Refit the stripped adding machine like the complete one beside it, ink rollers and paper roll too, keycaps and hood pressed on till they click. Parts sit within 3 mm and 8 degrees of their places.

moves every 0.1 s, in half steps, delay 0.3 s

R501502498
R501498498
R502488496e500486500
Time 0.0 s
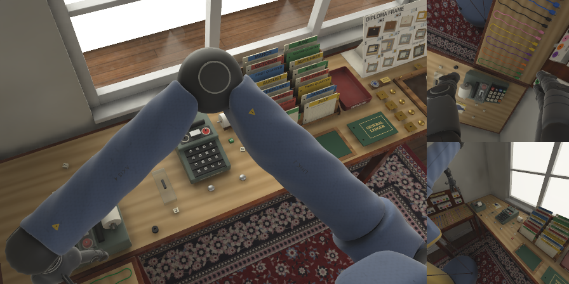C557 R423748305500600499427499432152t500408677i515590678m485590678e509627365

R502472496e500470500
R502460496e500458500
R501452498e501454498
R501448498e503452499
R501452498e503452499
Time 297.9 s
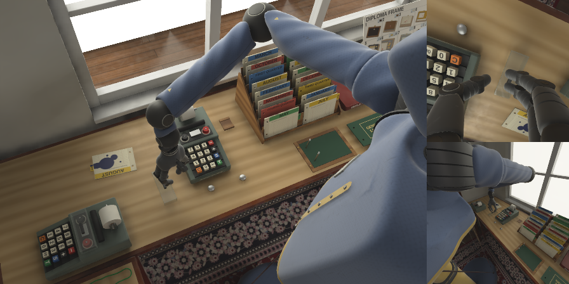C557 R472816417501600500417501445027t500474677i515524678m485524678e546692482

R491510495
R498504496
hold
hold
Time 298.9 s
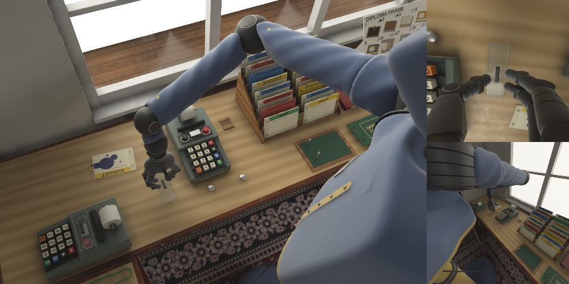C557 R466820415500600500409500459027t500474677i515524678m485524678e543697478

R500522500
R501522498
R501518498
R501514498
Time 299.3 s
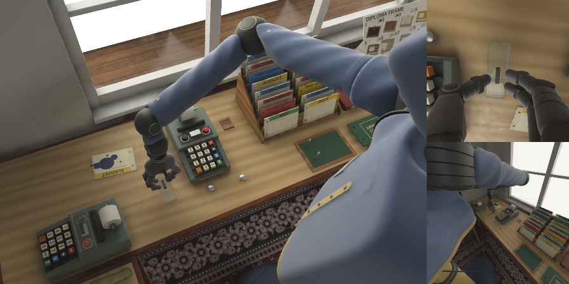C557 R466824416500600500409500459027t500474677i515524678m485524678e543699477

R501508498
R500504497
hold
hold
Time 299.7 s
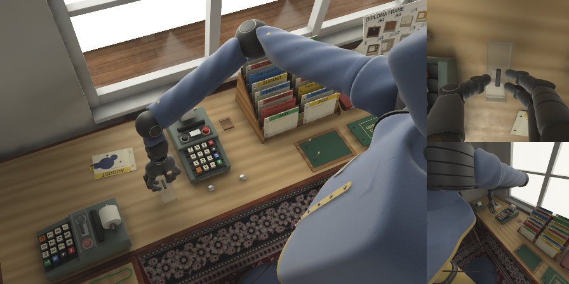C557 R466826416500600500409500459027t500474677i515524678m485524678e544700477

hold
Rt500505500i500495500m500495500
hold
Rt500505500i500495500m500495500
Rt500505500i500495500m500494500
Rt500505500i500495500m500495500
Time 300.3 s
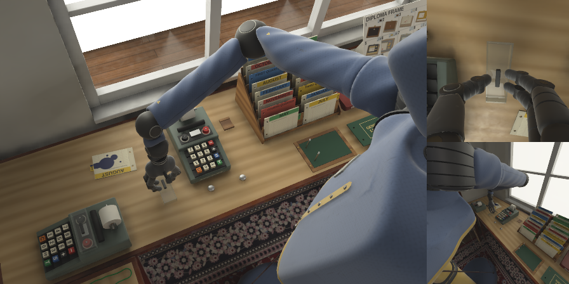C557 R466826416500600500409500459021t500478677i515521678m485521678e543700477

Rt500505500i500495500m500494500
Rt500505500i500494500m500494500
Rt500505500i500494500m500494500
Rt500502499i500498499m500498499
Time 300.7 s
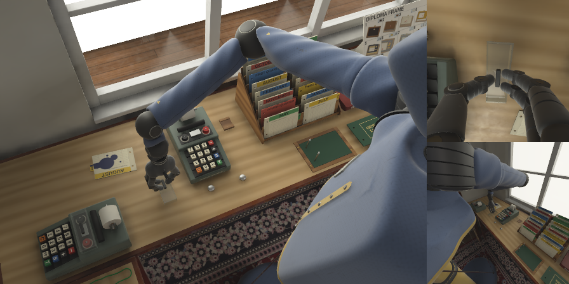C557 R466826416500600500409500459009t500483677i515515678m485515678e543700477

Rt500506497i500496497m500496497
Rt500509495i500494496m500493496
Rt500510496i500493497m500492497
hold
hold
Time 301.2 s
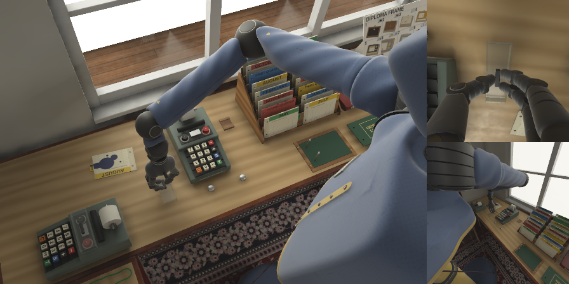C557 R466826416500600500409500459006t500485677i515514678m485513678e543700477

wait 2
R501492498
R501480498
R502462501500498500500
R506448505500494500500e505460519
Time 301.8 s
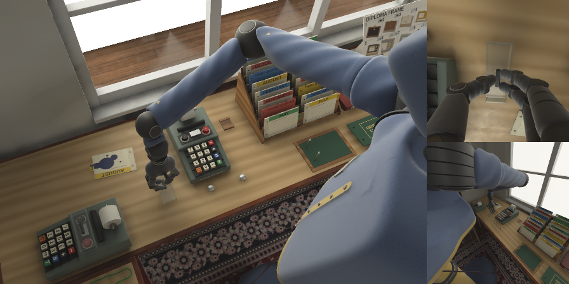C557 R466826416500600500409500459005t500485676i515513678m485513678e544700477

R512432517500482500500e512444530
R521424534500468500500e525436540
R536420558500448500500e542426553
R547424577498430499500e559420561
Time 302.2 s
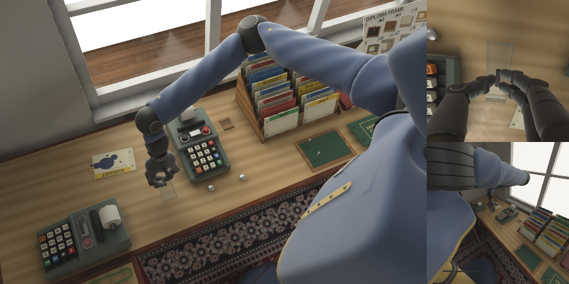C557 R468815418500600500412500453005t500485676i515513678m485513678e545693481

R554434587500420497500e568422560
R556444591501414498500e576430556
R556460591501414498500e579442551
R554474590500418497500e577450544
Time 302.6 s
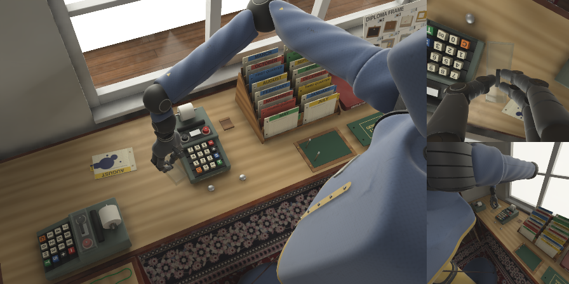C557 R477799433499600500442500418005t500485676i515513678m485513678e557677493

R552486586500420497500e572454538
R552496583501422498500e567464531
R545506573501432498500e559474525
R534512554500450500500e547484518
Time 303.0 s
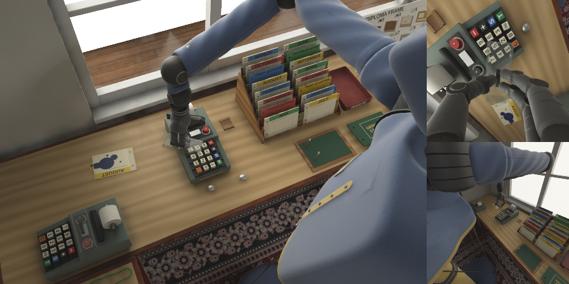C557 R488793452500600500500499400005t500485676i515513678m485513678e573666503

R521516532500466500500
R512516514501482498500
R505512504
R500506500502498501500
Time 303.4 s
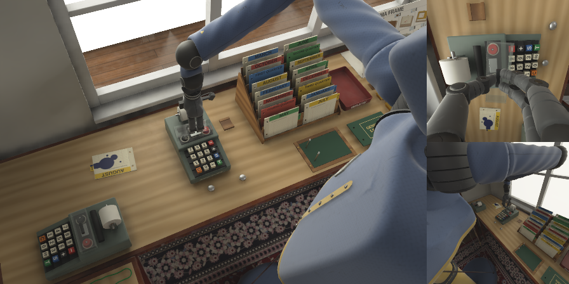C557 R496794464500600499536499407005t500485676i515513678m485513678e583663507

hold
hold
R502500497
hold
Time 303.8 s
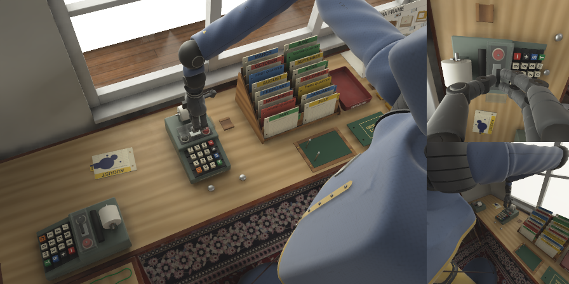C557 R496797466500600500541500409005t500485676i515513678m485513678e583664507

hold
hold
R500504497
R498508496
R498512496502498501500
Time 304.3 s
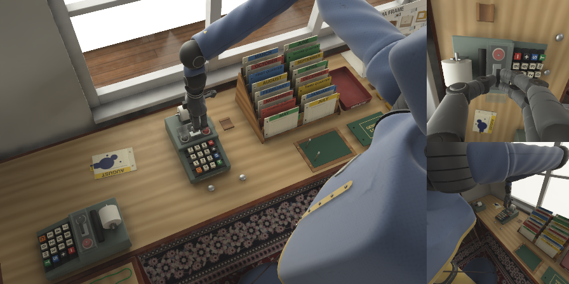C557 R496797466500600500541500409005t500485676i515513678m485513678e583664507

R498514496
R501516496
R500518497502500501500
R500518497
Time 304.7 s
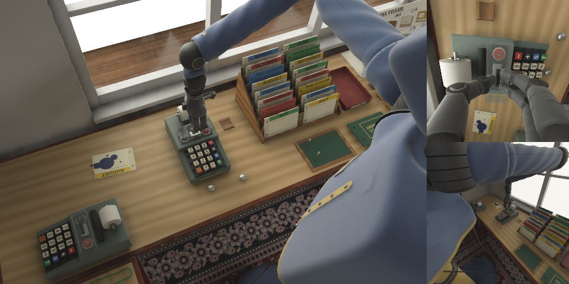C557 R496799466500600501542501409005t500485676i515513678m485513678e583665507

R500516497
R501514496
R501512496
hold
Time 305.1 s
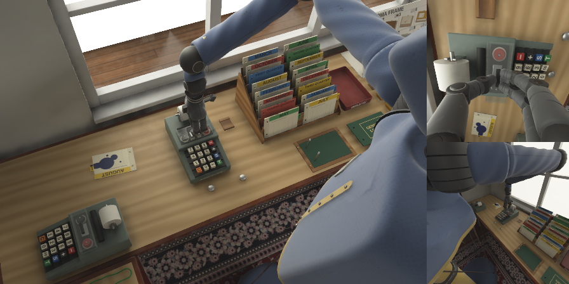C557 R496803466499600501542501409005t500485676i515513678m485513678e582668506

R501502498
R501502498
hold
R500500497
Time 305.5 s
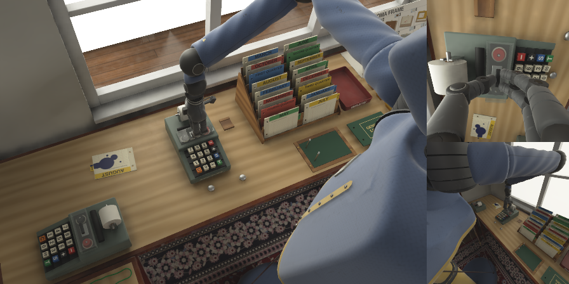C557 R496804466499600501542501409005t500485676i515513678m485513678e582669506

hold
hold
hold
R500502497
R500506497
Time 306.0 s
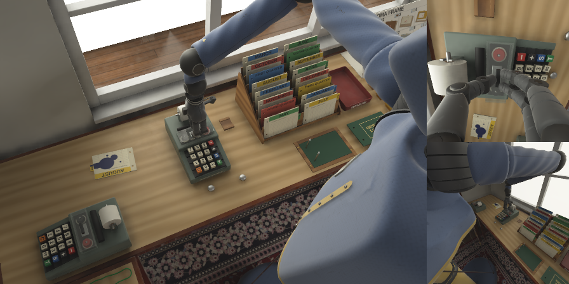C557 R496805466499600501542501409005t500485676i515513678m485513678e582669506

R501510498
R502514497
R502520497
R502526497
R501530498
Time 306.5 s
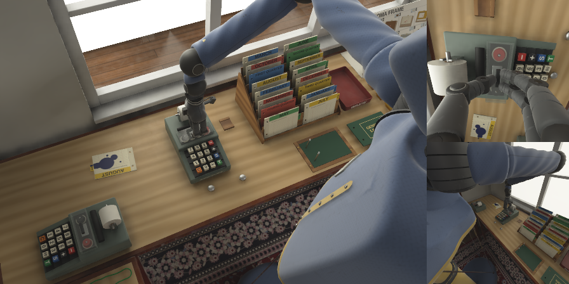C557 R496805466499600501542501409005t500485676i515513678m485513678e582669506

R502536497
R501536496
R501538496
hold
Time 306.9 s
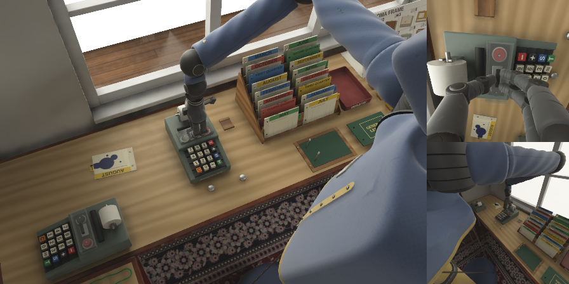C557 R496805466499600501542502409005t500486676i515513677m485513678e582670506

R502536497
R502528497
R502520497e500500500
R501510496
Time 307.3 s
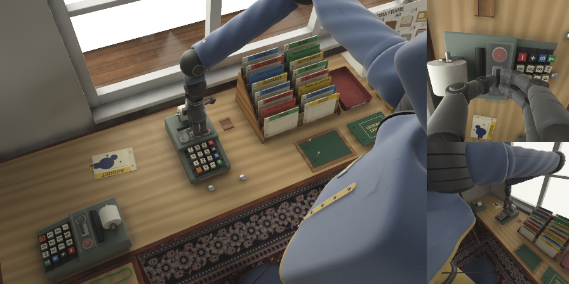C557 R496805466499600502542502409005t500486676i515513677m485513677e581670506

R501502496
R501498496
R501496496
hold
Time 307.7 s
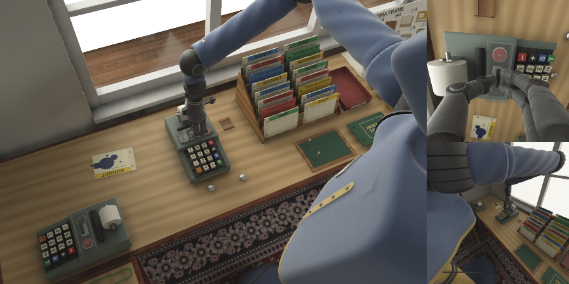C557 R496805466499600501542501409005t500486676i515514678m485513678e581669506

R501496496
hold
hold
hold
R501498496t500505498i500496499m500496499
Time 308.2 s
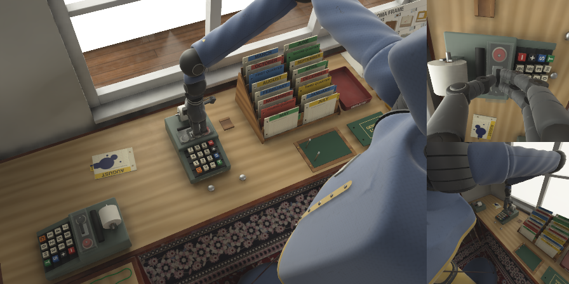C557 R496805466499600501542501409006t500485677i515513678m485513678e582668506

Rt500501500i500500501m500499500
Rt500499500i500502500m500502500
Rt500498500i500503500m500503500
Rt500497499i500504499m500504499
Rt500493500i500507500m500508500
Rt500494500
Rt500496500
